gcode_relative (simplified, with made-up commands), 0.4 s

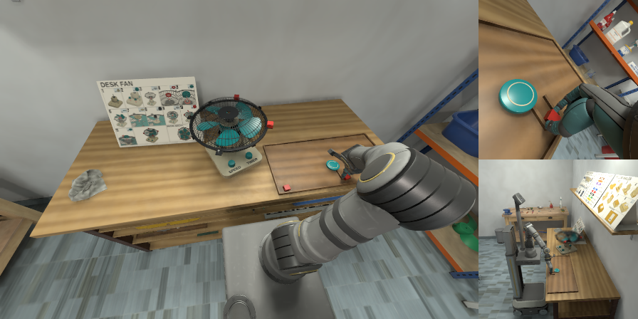R 301 -359 28, 0 -1 -100, 23 -97 1, 10, tips 12 22 104, 13 53 106, 5 37 62. Base. Head -9 53. Camera 13 147 607, 60 -9 -79, -15 -99 0

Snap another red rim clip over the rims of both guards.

G91 G1 X0.0 Y0.0 Z0.0 A0.0 B0.0 C0.0 S0.0
M100 (thumb) 0.1 5.9 -1.9
M100 (index) 0.5 -5.5 -2.0
M100 (middle) 0.0 0.2 -3.2
